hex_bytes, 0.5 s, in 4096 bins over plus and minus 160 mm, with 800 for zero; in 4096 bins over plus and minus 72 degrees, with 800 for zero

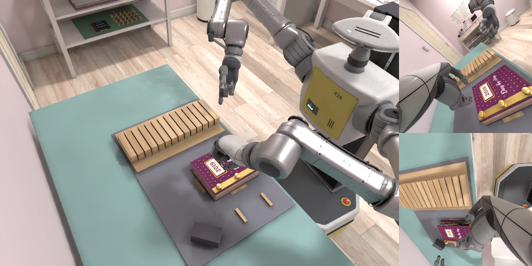R 79 696 801, -22 18 -96, 4 98 17, 34, tips 13 16 134, 16 86 135, 7 47 80, -11 43 71. L 75 699 511, -22 97 10, 60 21 -77, 13, tips 17 -40 134, 25 -91 135, 7 -47 80, -11 -43 71. Base. Camera 853, 0 75 67, 100 -1 0

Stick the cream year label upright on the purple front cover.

800800800800800800ABA8008008008008008008008008008008008007638AF6B7800800800E03800800800800800800800800800800800800800800800
